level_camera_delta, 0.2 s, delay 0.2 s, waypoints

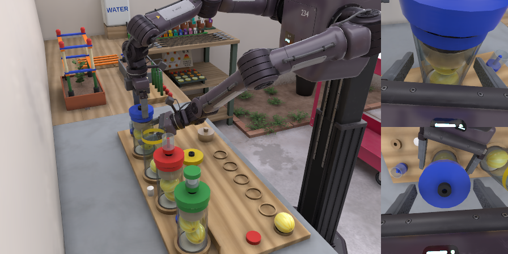R -177 520 1053, 1 100 0, 39 0 -92, 97. L -176 625 1054, -93 38 -3, -3 0 100, 104. Base. Camera 727, 0 49 87, 100 1 0

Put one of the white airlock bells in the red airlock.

R482460555500500500460 L553479499500500500500 B500500500
